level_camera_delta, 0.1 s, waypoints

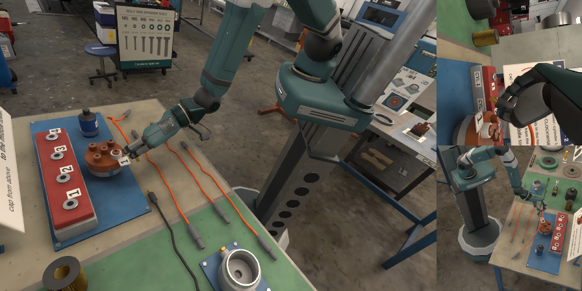R -134 434 447, -65 76 6, -37 -25 -89, 13, tips 16 35 123, 21 62 125, 4 64 125. Base. Camera 1403, 13 63 76, 98 -21 0

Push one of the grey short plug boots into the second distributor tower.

R443491505523487531487t501520492i499486495m500492497 B500500500
